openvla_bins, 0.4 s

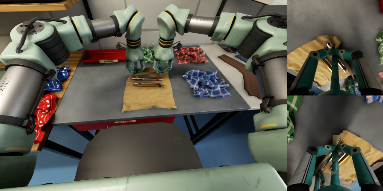R 94 -137 583, 0 56 83, 2 83 -56, 0, tips 0 -9 143, 5 4 142, -6 4 142. L -42 -135 584, 0 56 83, -2 -83 56, 0, tips 0 9 143, 7 -3 142, -7 -4 143. Base. Head -5 51. Camera 1207, 0 -62 -78

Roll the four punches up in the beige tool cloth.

128 141 119 142 128 128 33 128 128 128 128 128 128 128 128 128 129 140 118 143 128 128 37 128 128 128 128 128 128 128 128 128 128 128 128 128 128
